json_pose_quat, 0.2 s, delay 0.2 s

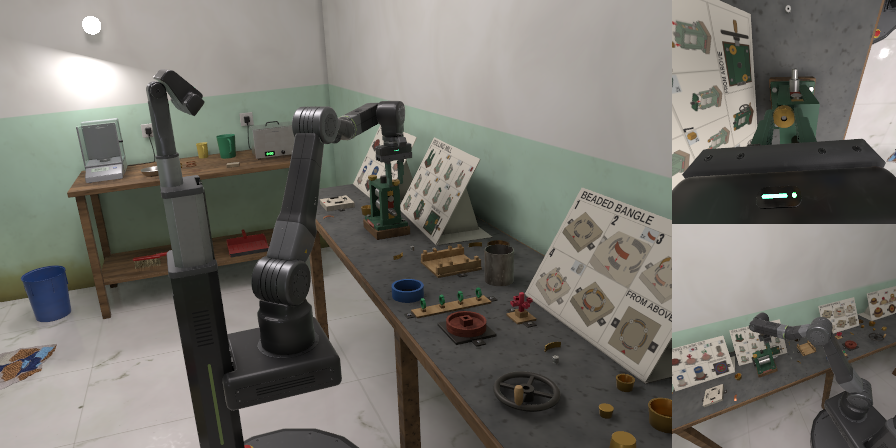R 536 372 189, 0 0 -100, -100 -4 0, 28. Base. Camera -163 -1406 688, 25 92 -32, 95 -29 -8
{"arm": {"position": [0.536, 0.372, 0.189], "rotation": [0.000, -0.721, 0.693, 0.001], "gripper": 0.028}, "base": [0.000, 0.000, 0.000]}

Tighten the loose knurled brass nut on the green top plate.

{"arm": {"position": [0.536, 0.372, 0.190], "rotation": [0.000, -0.481, 0.877, 0.001], "gripper": 0.043}}
